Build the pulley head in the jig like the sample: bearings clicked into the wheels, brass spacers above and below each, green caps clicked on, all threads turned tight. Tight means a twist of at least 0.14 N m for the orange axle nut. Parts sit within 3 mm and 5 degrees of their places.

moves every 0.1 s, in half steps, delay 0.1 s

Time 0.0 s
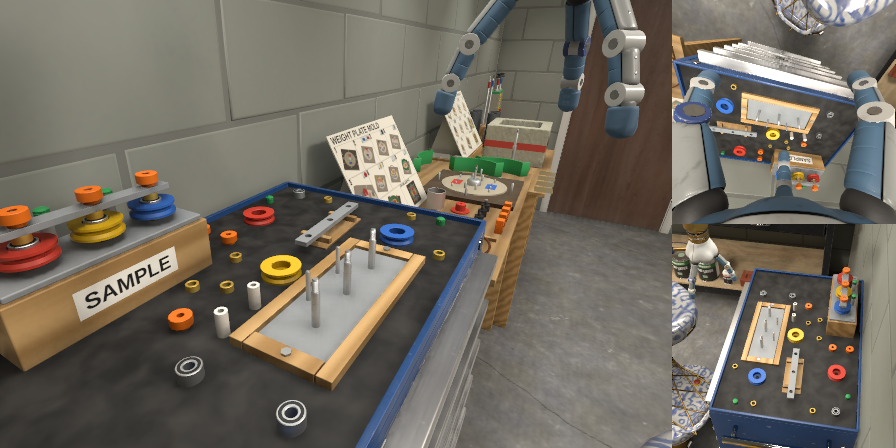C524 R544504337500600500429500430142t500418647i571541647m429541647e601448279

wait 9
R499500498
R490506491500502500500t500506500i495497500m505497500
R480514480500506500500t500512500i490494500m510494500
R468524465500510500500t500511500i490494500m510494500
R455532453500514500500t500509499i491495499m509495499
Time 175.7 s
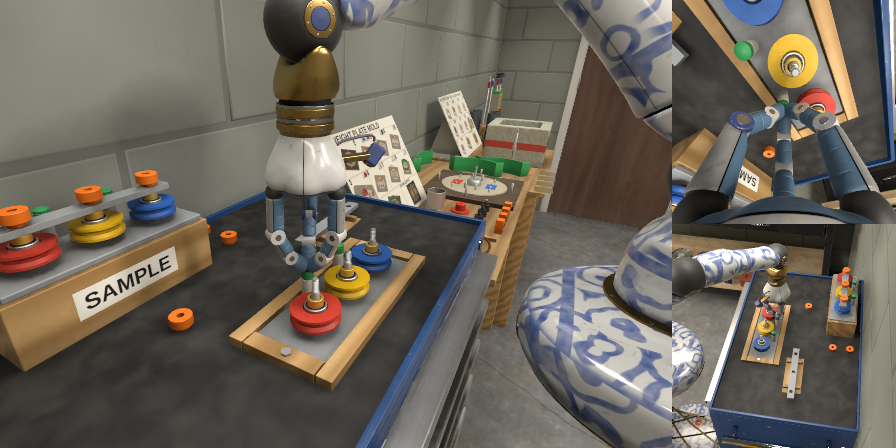C524 R491550350500600501500501400000t500493647i506504648m493504647e561461382

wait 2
R499522503
R499514503
R499504503
R499494503
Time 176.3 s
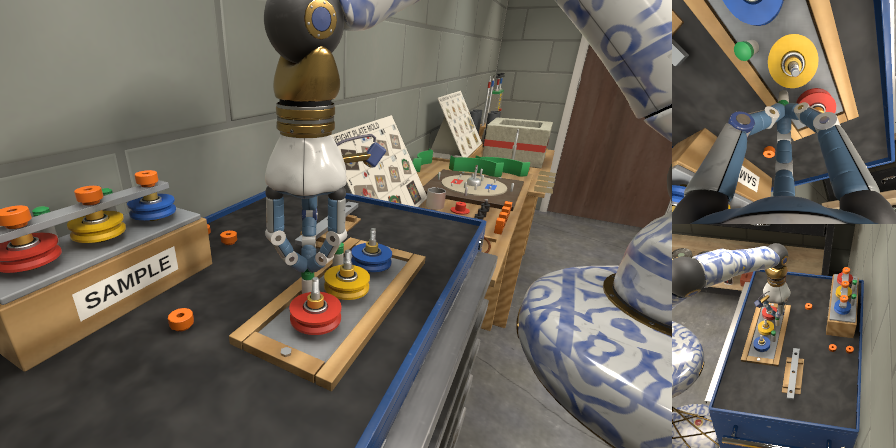C524 R491550350500600501500501400000t500494647i506504647m493504647e561461382

R501490502
R500492500t500508496
Rt500509496i489493494m510494494
Rt500510495i488492492m511493493
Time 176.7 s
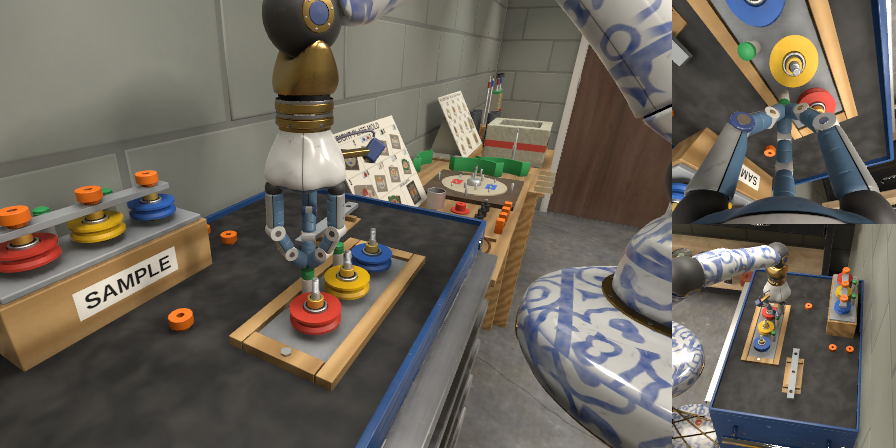C524 R491549350501600501500501400000t500494647i506504648m493504647e562461381

Ri487491492m512493493
R502500506500508500500t500508496i489493493m509494494
R503500518500520500500t500498498i499499497m500499497
R503502537500538500500t500487499i510505499m490505499
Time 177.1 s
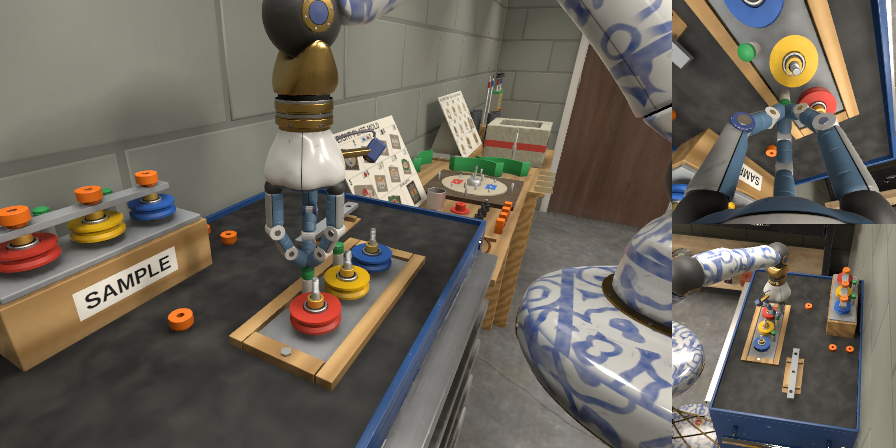C524 R491549351501600501497501400000t500494647i506504648m493504647e562461381

R504504556500556500500t500484499i514507499m487507500
R506504573500574500500
R508504584500586500500e523490511
R509504591500594500500e521492511
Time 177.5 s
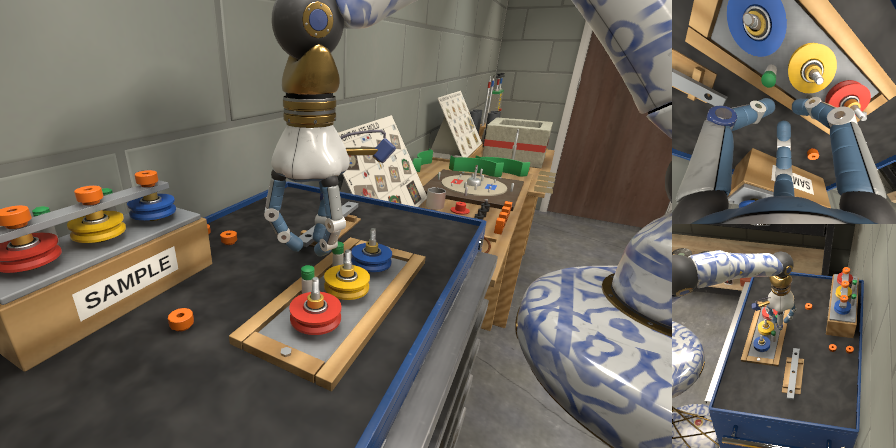C524 R492550363501600500454501411026t500478646i518510646m482510646e565459382

R509504593500596500500m499501500e518494508
R509504591500594500500e513496506
R509504591502594499500e509498507
R507506592502594499500e505500509
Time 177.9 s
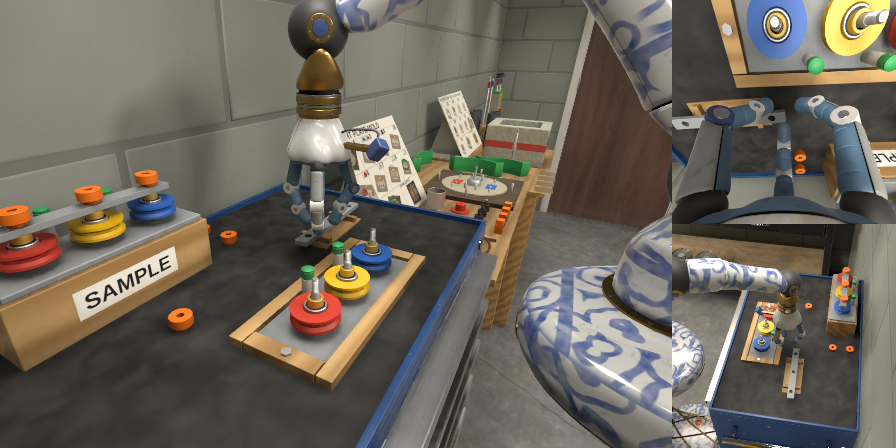C524 R494550382501600500408501460029t500477646i520511646m480511647e569457384

R507506592502596499500e502504510
R508504583501588502500
R506504568501572502500
R504502550502552499500
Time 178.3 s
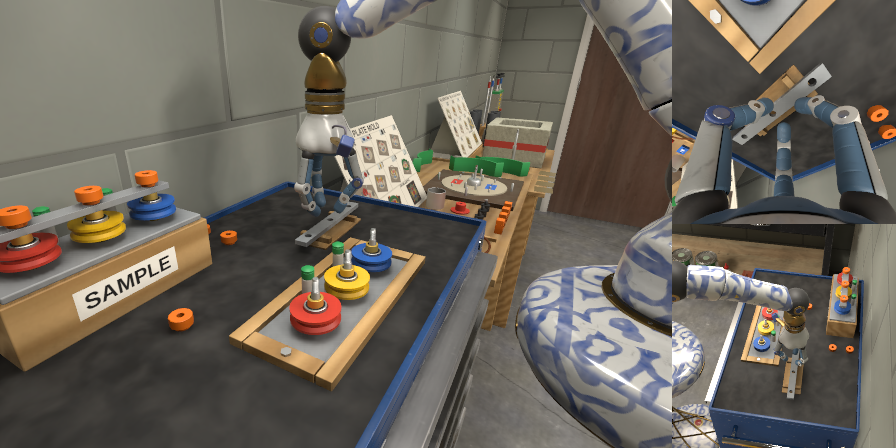C524 R496552400500600500403500524029t500477646i520511646m480511647e570458386

R501502532502532499500
R503502518502518499500
R502500510500510500500
R500500504500506500500
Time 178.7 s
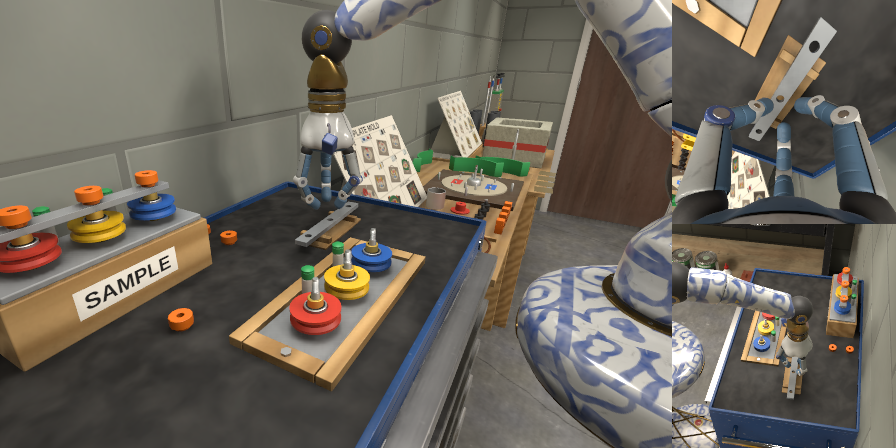C524 R496552406501600500411501545029t500477646i520511646m480511647e569459387

R501500502
hold
hold
hold
R500508500t500494500i505503500m495503500
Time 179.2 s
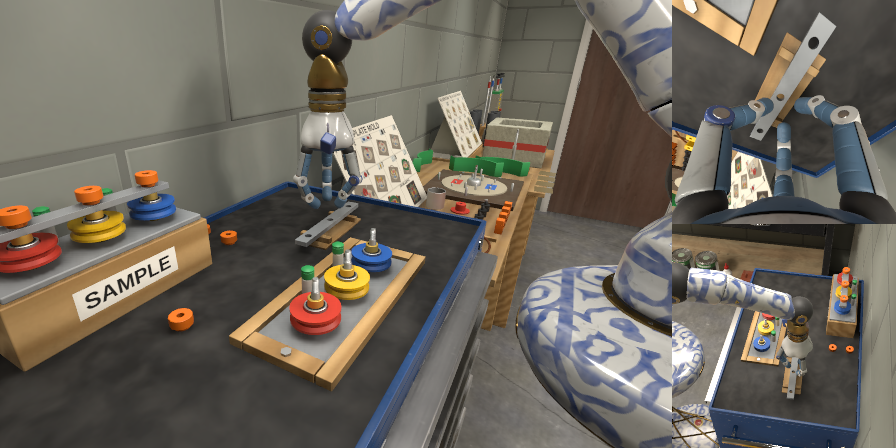C524 R496552407501600500412501547029t500477646i520511646m480511647e569459387

R499518498t500489500i509505500m491505500
R499522498
R500522500
R502522499
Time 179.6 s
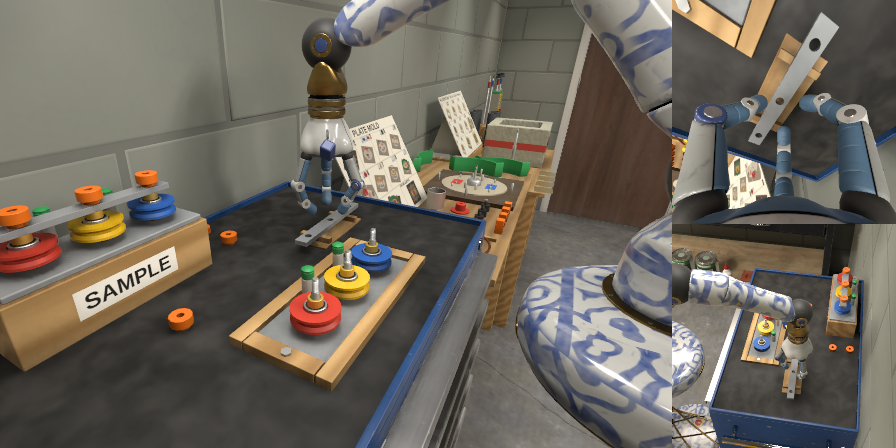C524 R496555407501600500412501547046t500468646i526515646m473515647e568460388

R502522499
R500520500
R500518500
R500512500
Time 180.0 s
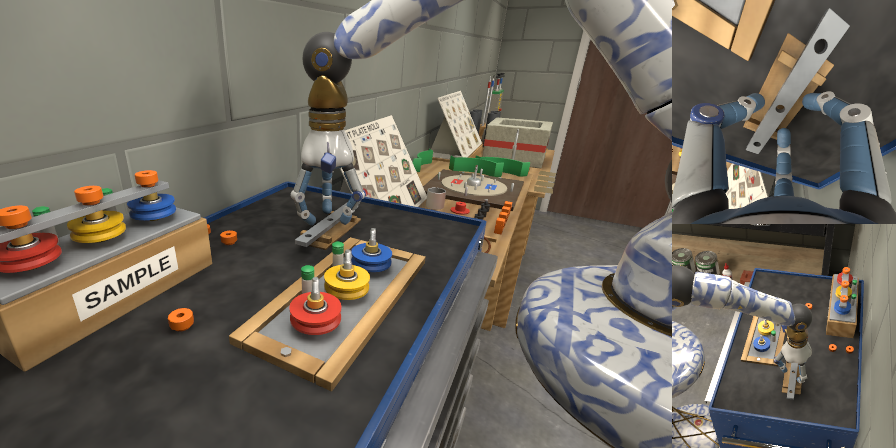C524 R496559407501600500412501547050t500467646i529516646m471517647e567461389

R500508500
hold
hold
hold
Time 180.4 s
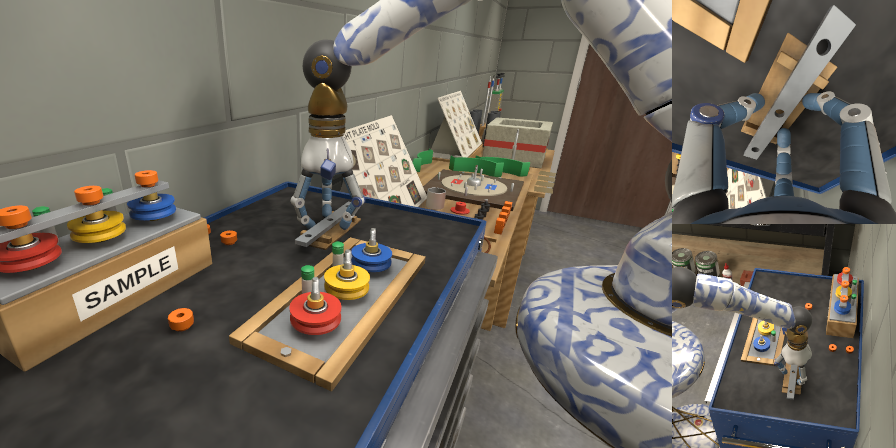C524 R496562407501600500412501547050t500467646i529516646m471517647e566462389

Rt500505500i495498500m505497500
Rt500510500i491495500m510494500
Rt500511500i490495500
Rt500502500i497498499m504498499
Rt500505498i492495497m508496497
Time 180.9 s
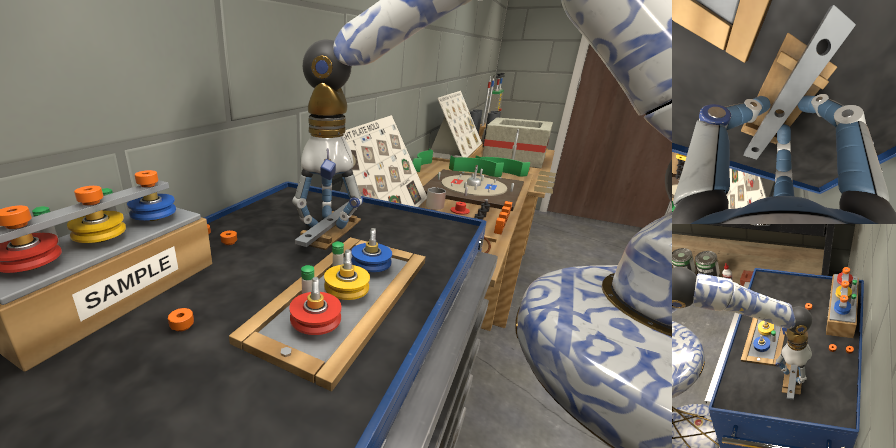C524 R496562407501600500412501547034t500475646i522513647m479512647e566462389

Rt500507497i491495496m510494495
R499494498i491495497
R501484497t500507498i495496498m505495498
R501472487t500508498i498495499m502495499
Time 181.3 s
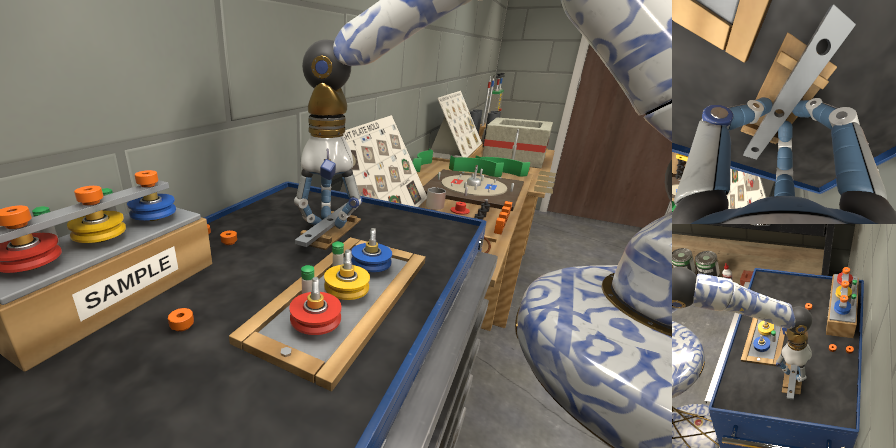C524 R496561407501600500412501547023t500476646i515511644m486510644e566462389

R505464468t500509497i500495499m501496499
R507460444500502500500m501495499
R508464424t500507497i497496498m504496498
R510468413500502500500
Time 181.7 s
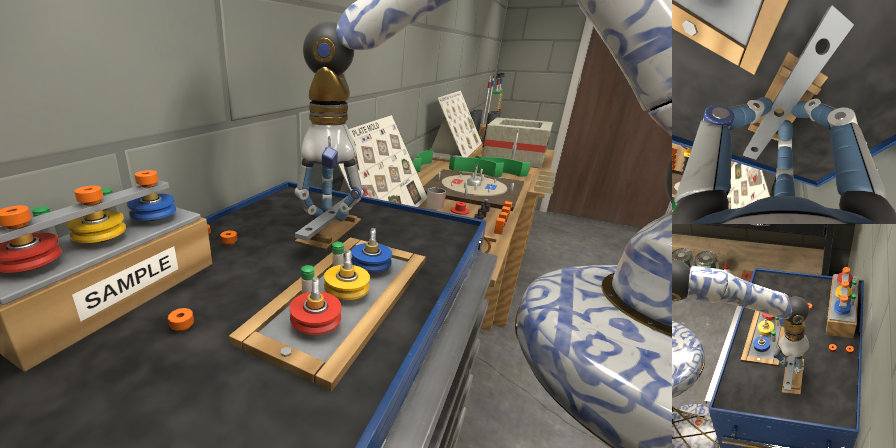C524 R497555400501600500412500547023t500476646i514510644m486510644e569458385

R511472410
R511474410e516478464
R509476409498502501500e513482467
R509476411
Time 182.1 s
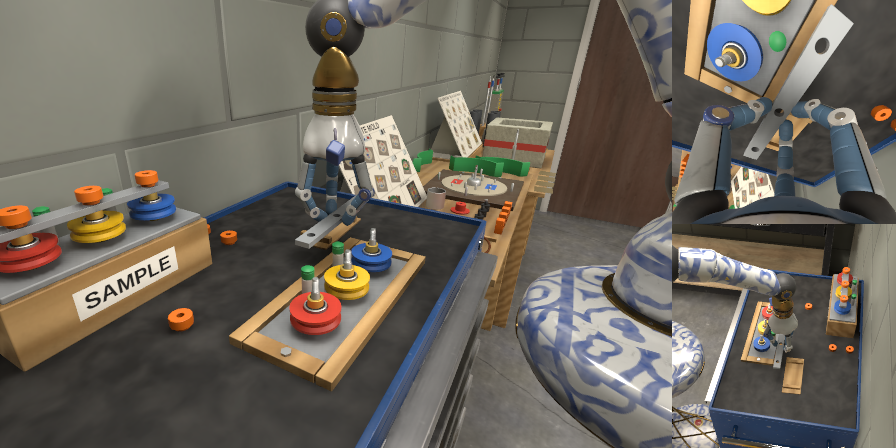C524 R499549382500600501412500548022t500476646i514510644m487510644e572452375

R510476407m502495498
R510480413499502498500
R509484426
R507492446
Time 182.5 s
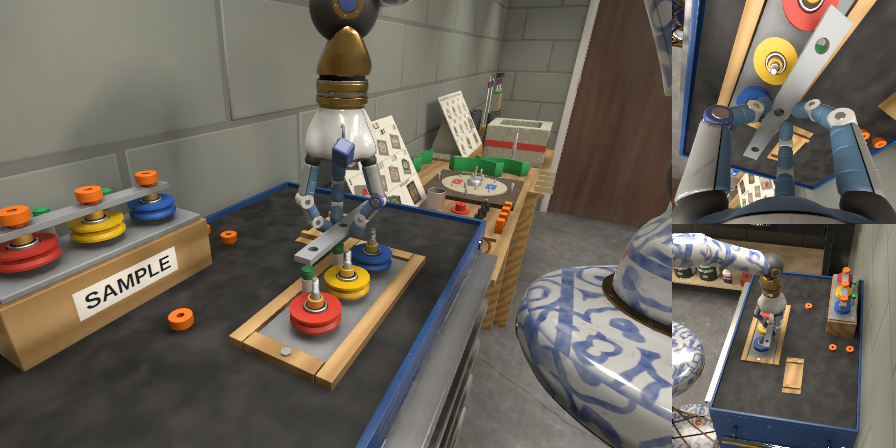C524 R501545363500600501413500549022t500476646i514510644m487510644e575448368

R504500466
R502504482
R500506494
hold
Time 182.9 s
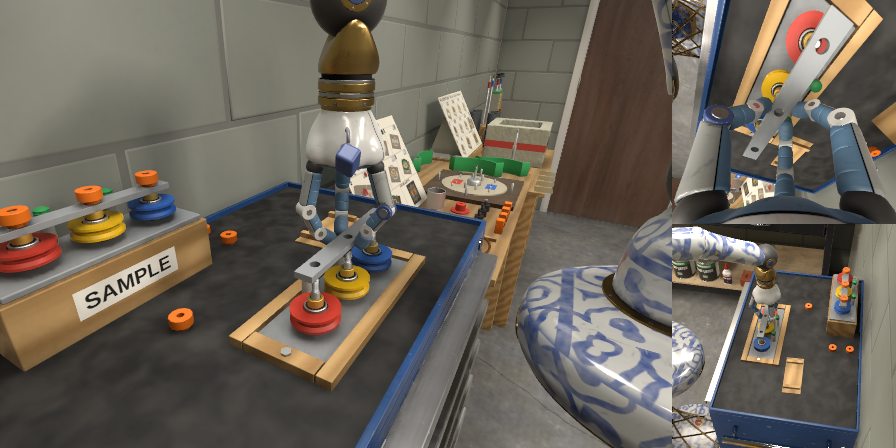C524 R502544355500600501413500550022t500476646i514510644m487510644e575448365

hold
hold
R502500499
R503502501498502501500m501495498
R501504502
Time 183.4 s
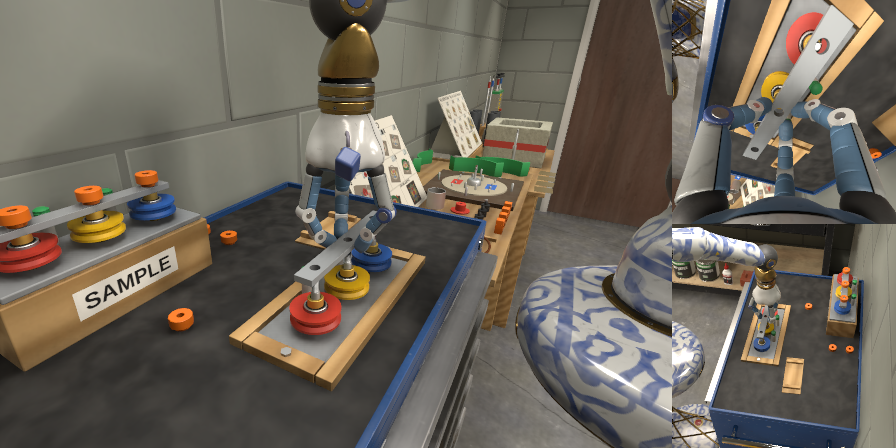C524 R502545354500600500413500550022t500476646i514510644m487510644e575448365

R501504502498500501500
R500506500
R502506499
R500508500
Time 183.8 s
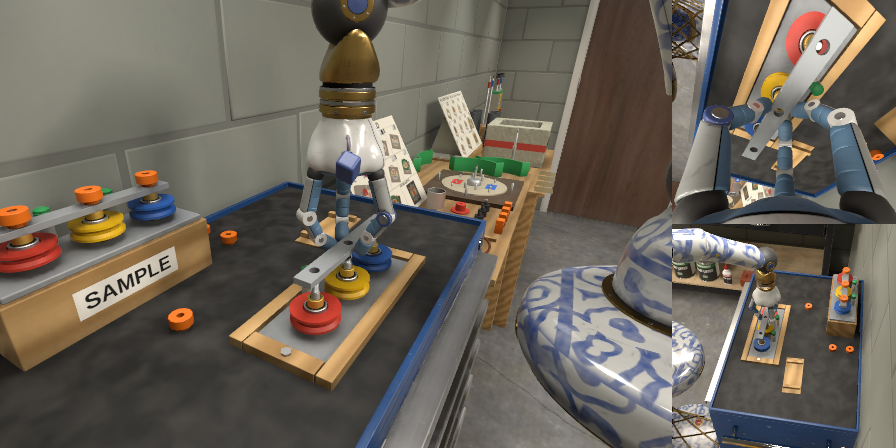C524 R502547355500600499413500550022t500476646i513510644m487510644e574448365

R500508500
R500508500
R500508500
R500508500t500508497i499495498m501495499
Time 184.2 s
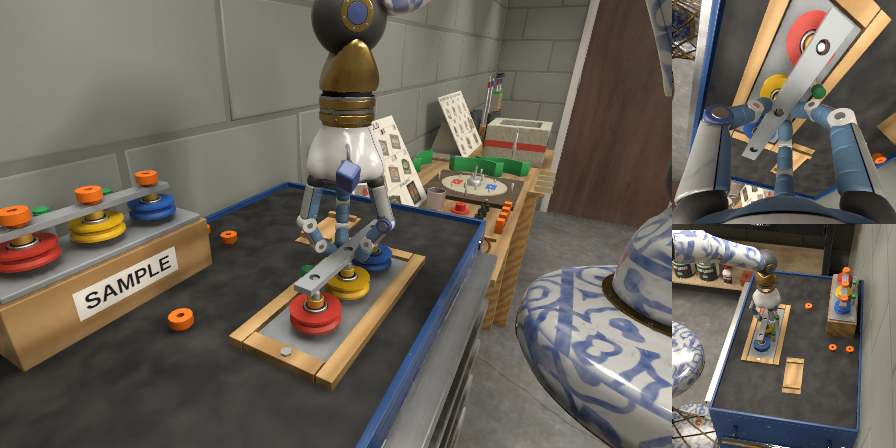C524 R502549355500600499413500550022t500476646i513510644m487510644e573448366

R501508502
R503508501
R502508499
R500508500
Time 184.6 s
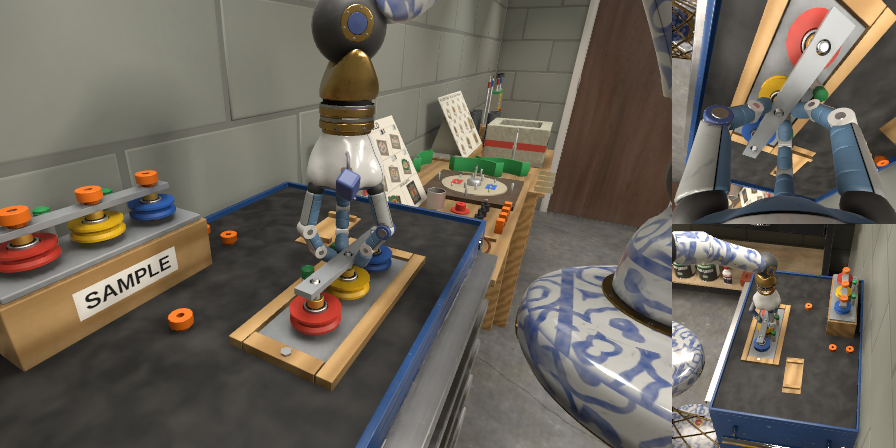C524 R502551355500600499413500550022t500476646i513510644m486510644e573449366

R500508500
R500508500i497496499m503496498
hold
hold
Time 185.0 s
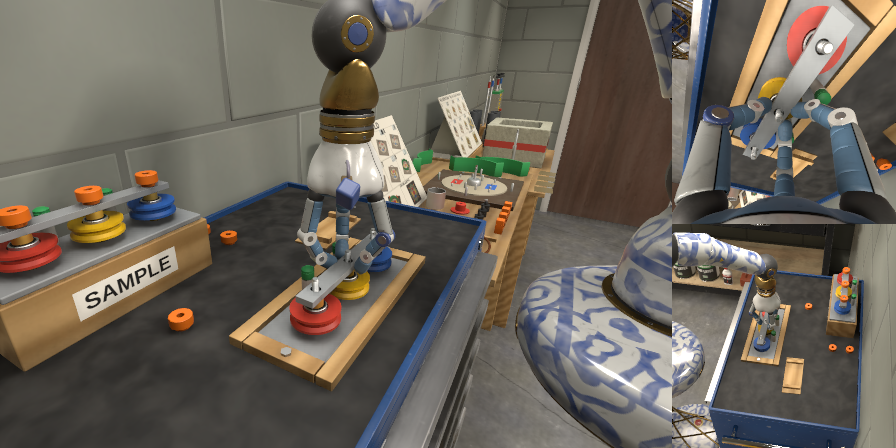C524 R502553355500600499413500550022t500476646i513510644m486510644e572449367

hold
R500500500500498500500t500504499i499498499m501498499
R500500500500496500500t500501500i500500499m501500500
R500498500500496500500t500499500i501500500m499500500
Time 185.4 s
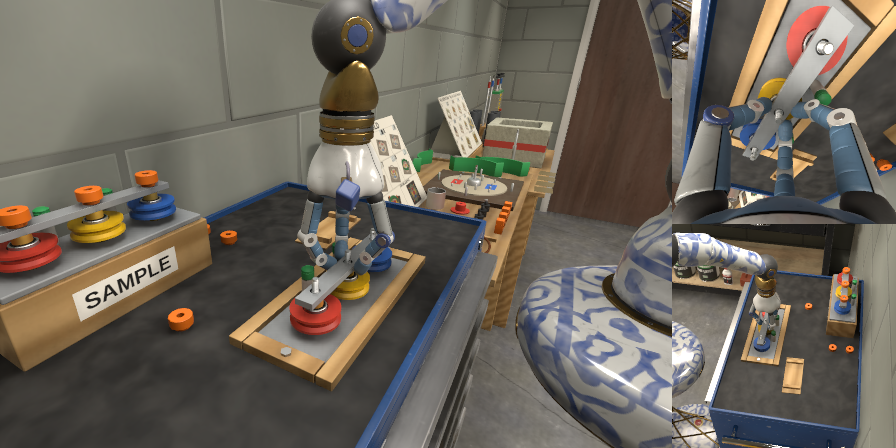C524 R502553355500600499413500549022t500476646i513510644m487510644e571449367

Rt500498500i502500500m498501500
Rt500498499i503501500m497501500
R500498500t500498499
R502486499500502500500
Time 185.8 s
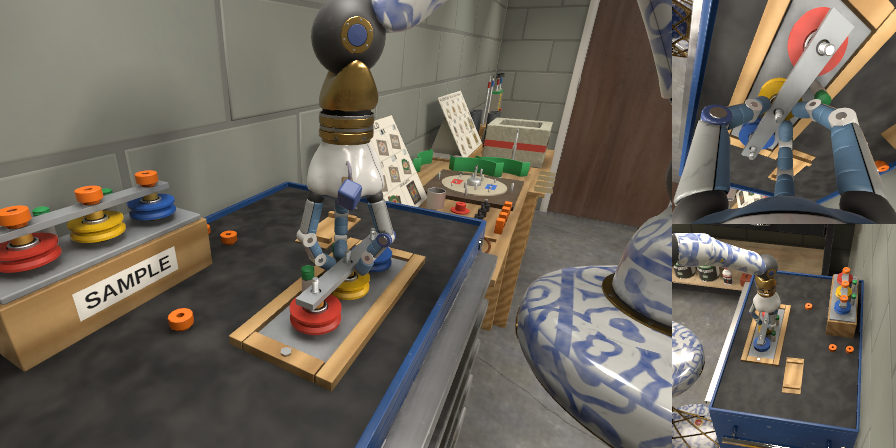C524 R502553355500600499412500548026t500474647i515511644m485511644e572449367

R502472499500506500500t500500501i504501501m496501501
R502464499t500501501i505501502m495502502
R500464500i506501502m494502502
R498468501
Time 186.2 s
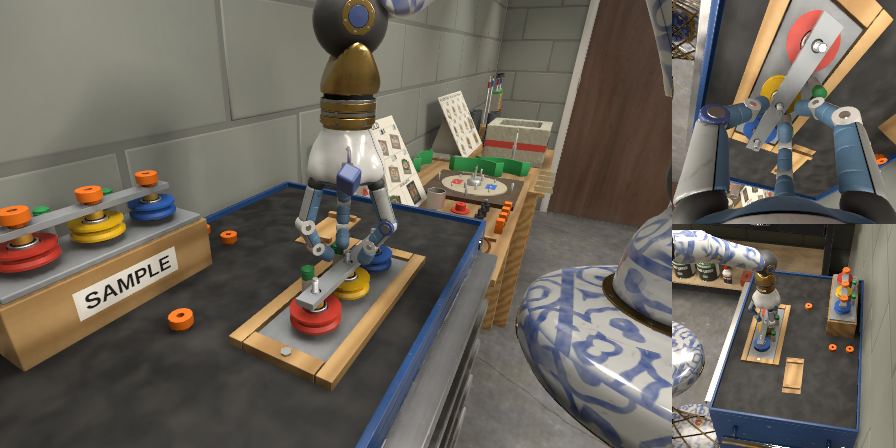C524 R502548355500600499414500550032t500473647i518512645m481512645e574448365

R500474500502500499500i503501501
R500484500
R500492500m499500500
hold
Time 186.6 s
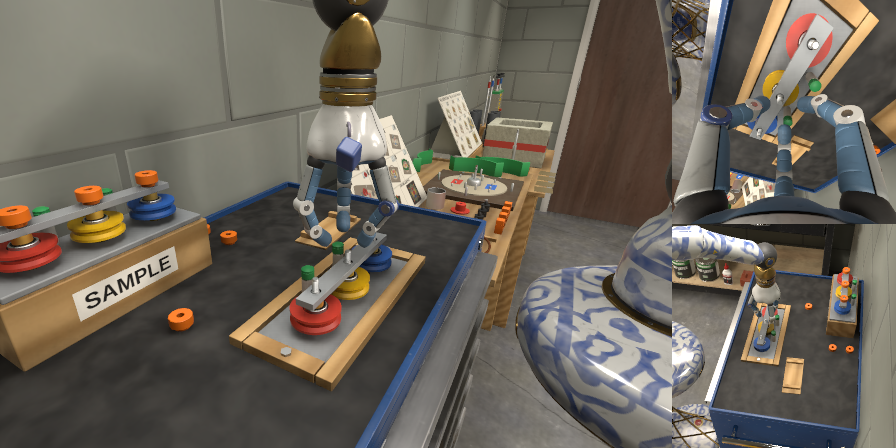C524 R502543355500600500414500550037t500473647i523513646m478514646e576447364

hold
R500498500
B500506500
B500516501
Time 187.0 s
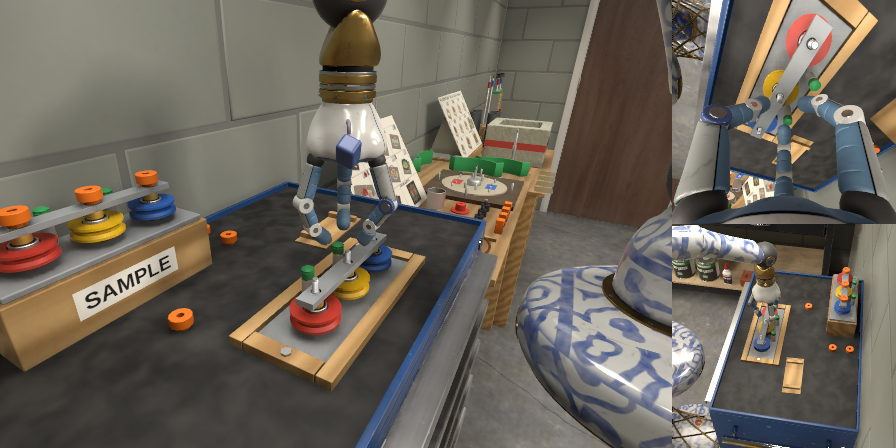C524 R502542355500600500414500550037t500473647i523513647m477514646e576447364

B501527501
B501536502
B501542502
B500544502
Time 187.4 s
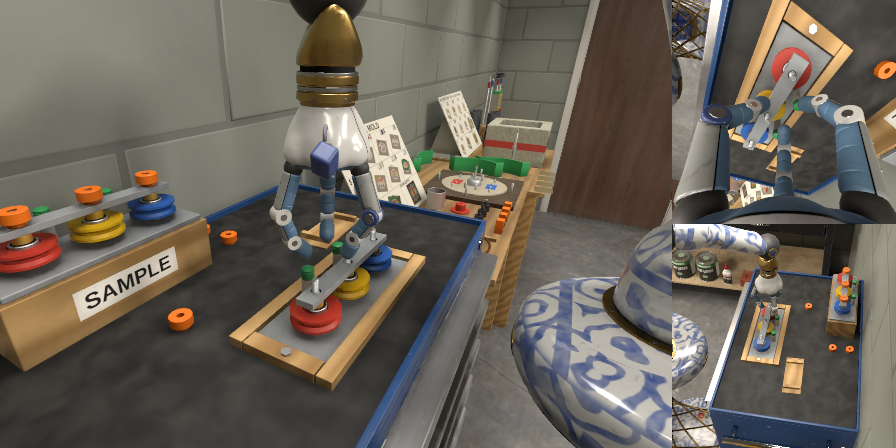C524 R496542344500600500413500550037t500473647i523513647m477514646e571447356

B501543502
R501500502 B501538502
B501531502
B500522501
